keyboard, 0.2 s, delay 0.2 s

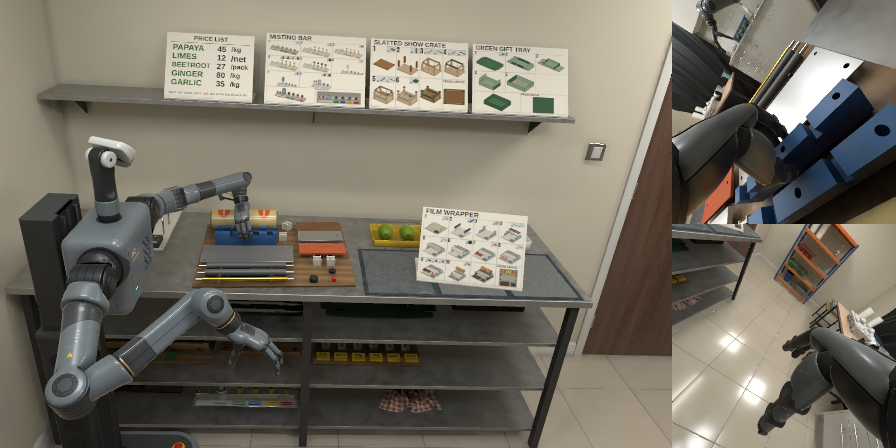R -160 944 1103, 0 100 0, 100 0 3, 96, tips 17 -13 122, 29 106 123, 6 107 125, -18 107 121. L -338 1071 2080, 24 97 3, -10 0 100, 35, tips 17 -21 123, 26 -73 125, 6 -73 125, -15 -73 121. Base. Camera 1131, 2 43 90, 100 -6 0

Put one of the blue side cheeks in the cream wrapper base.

L> x6 thumb 0 -4 1 index 0 5 0 middle 0 3 0 ring 0 4 0
